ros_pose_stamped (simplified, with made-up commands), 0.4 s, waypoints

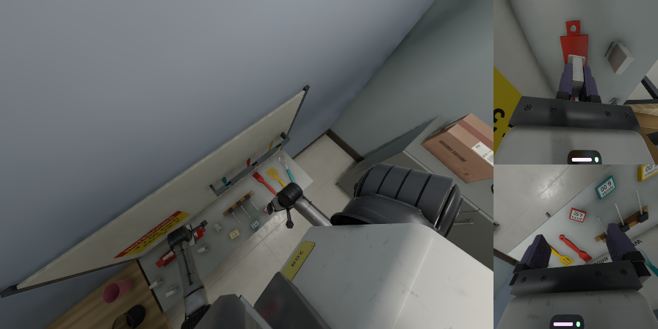R 138 -217 209, -6 22 -97, 57 81 14, 94. L 391 174 91, 0 0 -100, -91 41 0, 14. Base. Camera 197 -42 1036, 24 -27 -93, -75 -66 0
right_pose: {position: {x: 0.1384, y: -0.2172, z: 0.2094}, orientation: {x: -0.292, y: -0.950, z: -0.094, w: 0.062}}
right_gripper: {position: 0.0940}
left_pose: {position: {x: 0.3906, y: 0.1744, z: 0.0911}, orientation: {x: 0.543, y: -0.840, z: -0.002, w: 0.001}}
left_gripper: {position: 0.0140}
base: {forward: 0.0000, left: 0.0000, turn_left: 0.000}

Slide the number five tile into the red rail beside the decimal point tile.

right_pose: {position: {x: 0.1388, y: -0.2167, z: 0.2092}, orientation: {x: -0.292, y: -0.950, z: -0.095, w: 0.063}}
left_pose: {position: {x: 0.3909, y: 0.1720, z: 0.0471}, orientation: {x: 0.642, y: -0.767, z: -0.002, w: -0.001}}
left_gripper: {position: 0.0000}
base: {forward: 0.0000, left: 0.0001, turn_left: 0.000}
